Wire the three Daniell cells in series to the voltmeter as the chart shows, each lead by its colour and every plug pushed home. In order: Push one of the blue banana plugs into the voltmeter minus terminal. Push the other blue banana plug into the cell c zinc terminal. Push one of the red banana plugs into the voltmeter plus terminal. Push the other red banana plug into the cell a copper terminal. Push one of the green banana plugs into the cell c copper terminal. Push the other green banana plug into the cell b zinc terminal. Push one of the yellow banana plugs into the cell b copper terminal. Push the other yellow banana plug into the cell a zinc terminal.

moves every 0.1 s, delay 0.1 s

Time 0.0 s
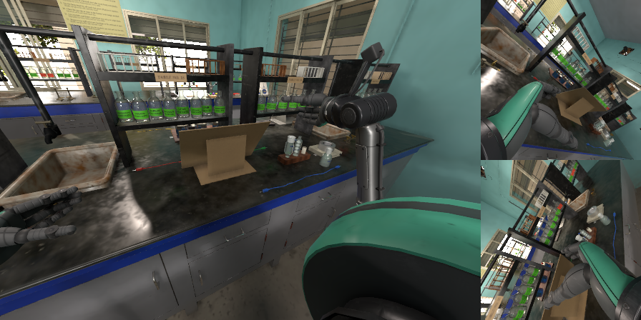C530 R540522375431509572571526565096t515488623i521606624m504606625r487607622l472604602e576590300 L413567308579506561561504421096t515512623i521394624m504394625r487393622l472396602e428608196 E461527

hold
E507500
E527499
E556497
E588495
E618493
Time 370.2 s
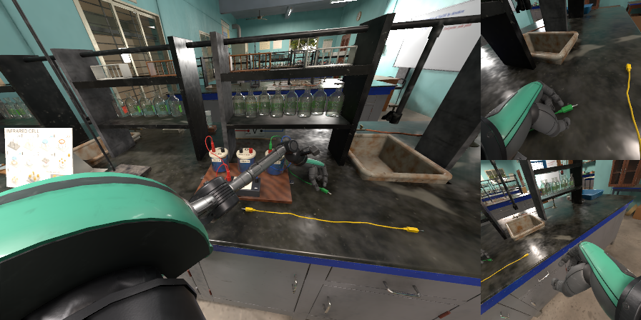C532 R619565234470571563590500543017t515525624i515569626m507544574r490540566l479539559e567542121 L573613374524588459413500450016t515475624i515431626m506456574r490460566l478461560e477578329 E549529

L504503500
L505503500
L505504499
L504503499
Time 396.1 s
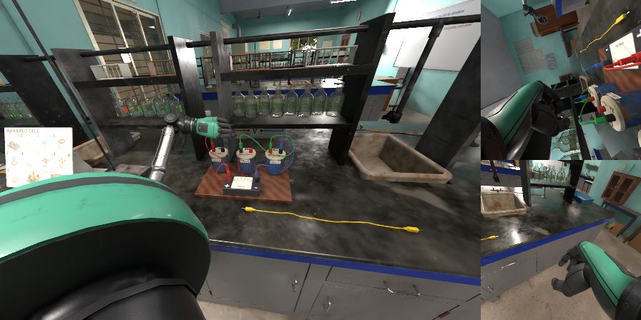C532 R639563210484592535588497548017t515525624i515569626m507544574r490540566l479539559e568540121 L485561401574537556435518574016t515475624i515431625m506457574r490460566l479461559e430581321 E549529

R534511458484498490500e504502502 L511492484482492499500
R534512459484499490500 L511492485482492499500
R534515459484499490500 L511493485482492499500
R534516459484498490500 L511493486482492500500
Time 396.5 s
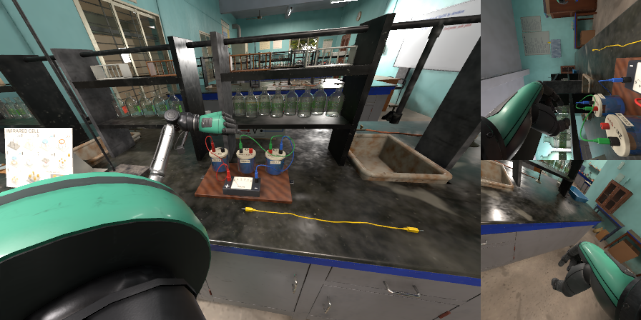C532 R654568192497599514586496551017t515525624i515569626m507544574r490540566l479539559e569541122 L489558395568551553427535559016t515475624i515431625m506457574r490460566l479461559e429584318 E549529

R534517459484498490500 L511494486481492500500
R533518459485498490500 L511495486481492500500
R533519460485499490500 L512495485482491499500
R533520460485499490500 L512495485482491500500
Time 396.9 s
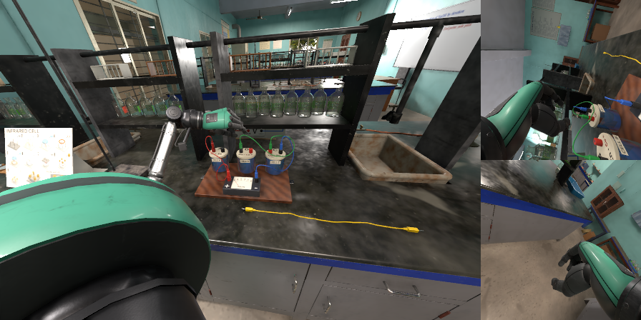C532 R668575174510599492583496555017t515525624i515569626m507544574r490540566l479539559e571539123 L494556389562564546421548539016t515475624i515431625m506457574r490460566l479461559e427585316 E549529

R533522461485498490500 L512496486482492500500
R533523461486498490500 L511497486482492500500
R533523461486498490500 L511498486482492499500
R532523460486498490500 L511498486482491499500
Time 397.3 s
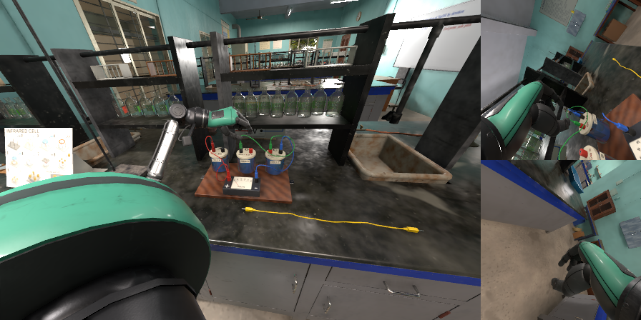C532 R682584158523594473581497558017t515525624i515569626m507544574r490540566l479539559e574539125 L498555382557574535418555516016t515475624i515431625m506457574r490460566l479461559e425585314 E549529

R532523461485498490500 L512498486482491500500
R532524461485499490500 L512499486482492500500
R529524465486498491500 L512500486482492500500
R524522472488498491500 L511501486482492500500
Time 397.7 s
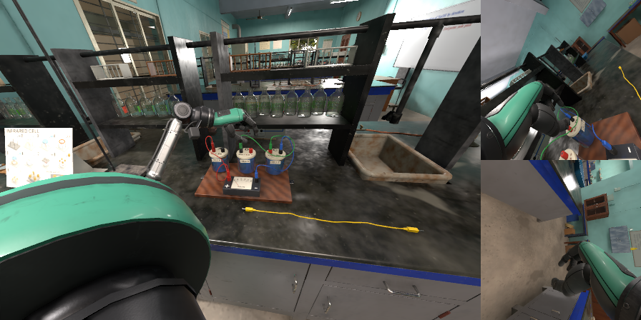C532 R696593141534583456580499560017t515525624i515569626m507544574r490540566l479539559e579539130 L503555376553581522418556492016t515475624i515431625m506457574r490460566l479461559e423584314 E549529

R516519482490499492500 L511501485482491500500
R507515492492499494500 L511502485482491500500
R502509499 L511502486482491499500
R500504501498499498500 L511503486482492499500e495495500
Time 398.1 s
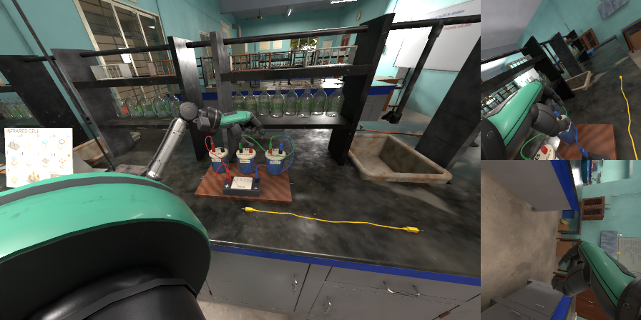C532 R703601132543572446578500562017t515525624i515569626m507544574r490540566l479539559e584541134 L507556369551585508420551468016t515475624i515431625m506457574r490460566l479461559e422583314 E549529

L512504486482492500500
R500500500500500500500 L512505485482492500500
L511504485482491500500
L511505485481491500500
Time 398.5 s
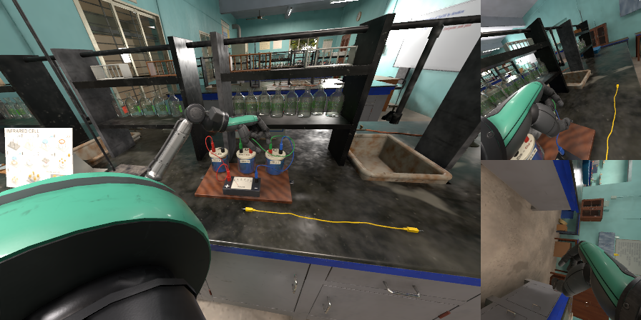C532 R703602132544571445578500563017t515525624i515569626m507544574r490540566l479539559e584541134 L512557363552585492425541448016t515475624i515431625m506457574r490460566l479461559e420581314 E549529

L511504485482492500500
L511505485482492500500
L511505486482492500500
L511506487482491500500
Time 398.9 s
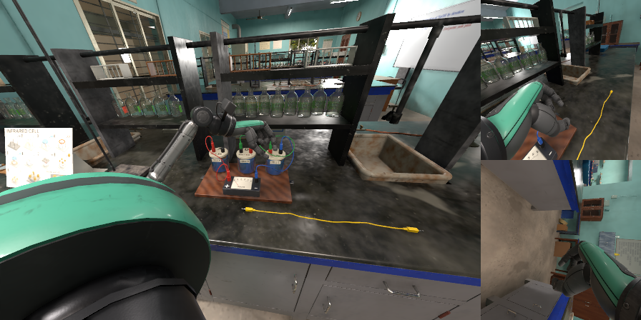C532 R703602132544571445578500563017t515525624i515569626m507544574r490540566l479539559e584541134 L517559356554581477432525431016t515475624i515431625m506457574r490460566l479461559e420580314 E549529

L510507487483492500500
L508508489485493500500
L505509493488495500500
L502510497492496500500
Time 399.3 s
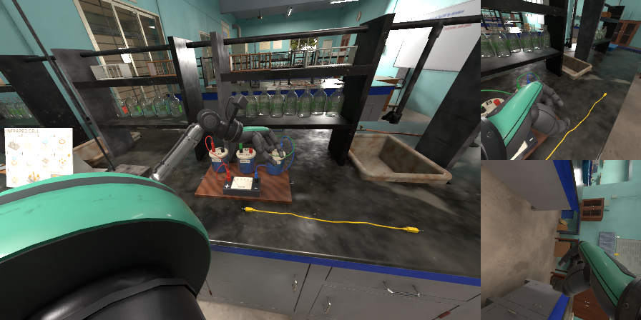C532 R703602132544571445578500563017t515525624i515569626m507544574r490540566l479539559e584541134 L521562351557574464441507420016t515475624i515431625m506457574r490460566l479461559e420580315 E549529

L500508499495498500500
hold
hold
hold
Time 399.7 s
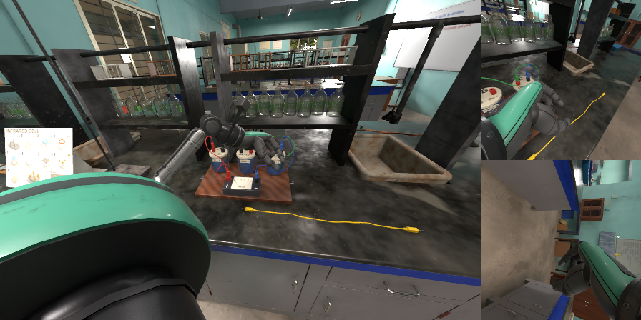C532 R703602132544571445578500563017t515525624i515569626m507544574r490540566l479539559e584541134 L521565350558571460444500417016t515475624i515431625m506457574r490460566l479461559e420581313 E549529

hold
hold
R500499501
hold
L500500500
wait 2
R499500500 B499502502
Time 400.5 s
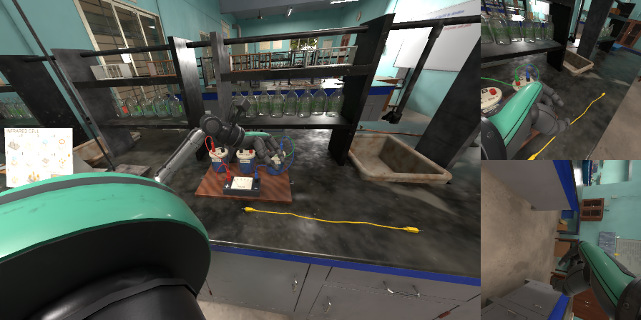C532 R703602132544571445578500563017t515525624i515569626m507544574r490540566l479539559e584541134 L521565350558571460444500417016t515475624i515431625m506457574r490460566l479461559e420581314 E549529

B497509509
B494518519
B490528528
B486536536
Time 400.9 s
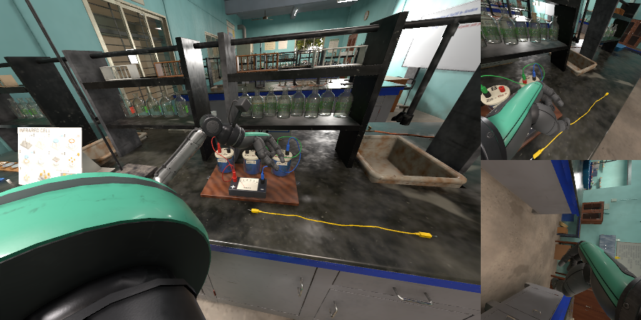C531 R703603132544571445578500563017t515525624i515569626m507544574r490540566l479539559e583541133 L521565350558571461444500417016t515475624i515431625m506457574r490460566l479461559e421581314 E549529

B484543544
B482547549
B481549551
B480549551
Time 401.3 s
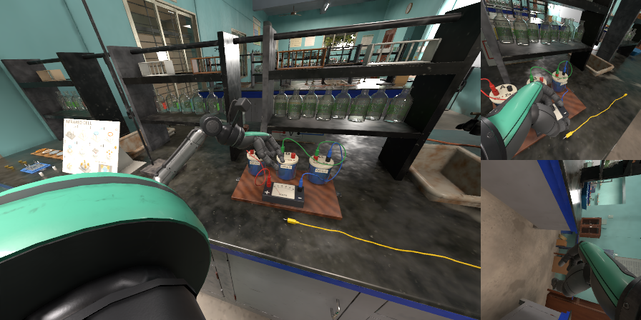C532 R703602132544571445578500563017t515525624i515569626m507544574r490540566l479539559e584541131 L521565350558571460444500417016t515475624i515431625m506457574r490460566l479461559e424581313 E549529

B481547549
B483543545
B486537538
B490529530
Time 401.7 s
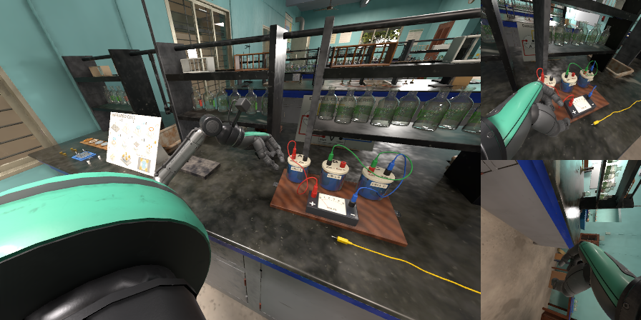C532 R703601132544571445578500563017t515525624i515569626m507544574r490540566l479539559e585541131 L522565350558571460444500417016t515475624i515431625m506457574r490460566l479461559e424581313 E549529

B493520521
B497510511
L503499498 B499508508
B500514513
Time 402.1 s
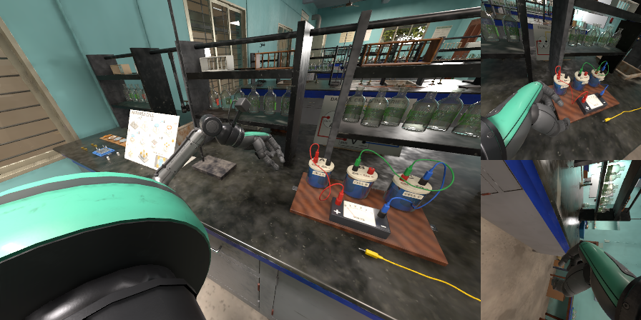C532 R703601132544571445578500563017t515525624i515569626m507544574r490540566l479539559e585541133 L522565350559571460444500417016t515475624i515431625m506457574r490460566l479461559e420581313 E549529

B500527525
B500538536
B499547546
B498553552
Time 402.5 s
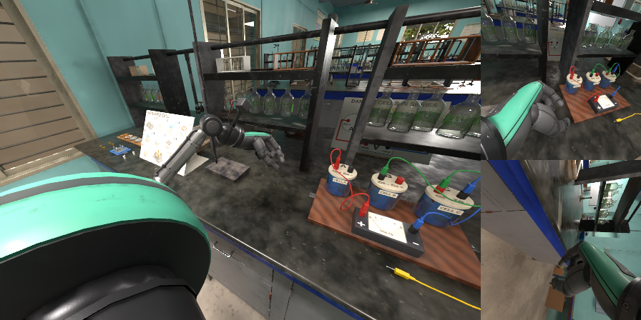C532 R703602132544571445578500563017t515525624i515569626m507544574r490540566l479539559e583541131 L521565350558571461444500417016t515475624i515431625m506457574r490460566l479461559e422581314 E549529

B498557555
B498557556
B498555554
B498549548
